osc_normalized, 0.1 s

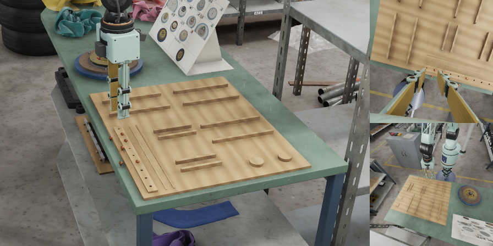R 610 260 103, 1 0 -100, 73 -69 0, 42. Base. Camera 1234 -1117 919, -26 83 -50, 95 32 4

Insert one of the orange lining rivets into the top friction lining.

[0.057, -0.110, -0.009, 0.002, 0.009, 0.018, 0.52, 0.000, 0.000, 0.000]
